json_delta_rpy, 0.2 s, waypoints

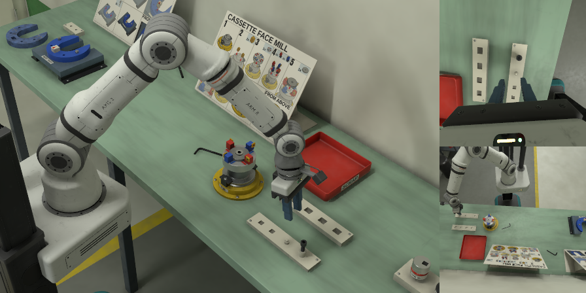R 376 -472 125, 1 -14 -99, -100 -4 -1, 34. Camera -615 -1026 1255, 60 48 -64, 63 -78 1

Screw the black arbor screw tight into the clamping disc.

{"arm": {"position": {"x": -15.9, "y": -40.3, "z": -15.7}, "rotation": {"roll": 5.5, "pitch": 0.6, "yaw": -5.2}}}
